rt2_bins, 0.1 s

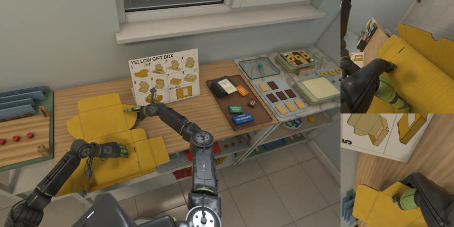R 698 -113 87, 33 93 -18, 38 -31 -87, 0, tips 15 40 124, 21 53 125, 4 53 125, -13 53 122, -27 54 109. L 476 0 22, 19 -2 -98, 11 99 0, 96, tips 15 13 123, 21 -105 124, 5 -106 125, -13 -106 122, -28 -104 102. Base. Camera 41 -79 980, 53 -24 -82, -32 -95 7

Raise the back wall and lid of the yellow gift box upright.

0 128 128 128 128 128 128 255 128 127 128 128 128 128 128 128 128 128 128 128 128 128 128 128 128 127 128 130 128 0 128 128 128 128 128 128 128 128 128 128 128 128 128 128 128 128 128 128
